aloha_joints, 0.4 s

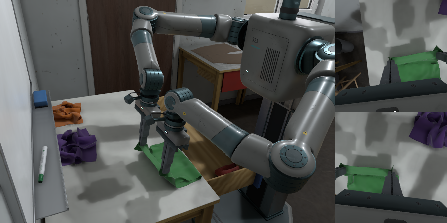R joints 97 19 -116 101 -96 64 81, 612 -55 863, 13 1 -99, 4 -100 0, 2. L joints 66 30 -72 107 64 -99 74, 597 119 863, 13 0 -99, 6 -100 0, 2. Torso joints 704. Base. Camera 911 714 1469, -40 -77 -49, -90 44 5
[1.147, 0.518, -1.256, 1.865, 1.113, -1.722, 1.292, 0.02, 1.696, 0.337, -2.018, 1.755, -1.668, 1.123, 1.405, 0.02, 0.704, 0.000, 0.000, 0.000]

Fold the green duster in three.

[1.108, 0.559, -1.326, 2.141, 0.851, -1.747, 1.475, 0.01, 1.725, 0.353, -2.084, 2.054, -2.065, 1.171, 1.858, 0.00, 0.703, 0.000, 0.000, 0.000]
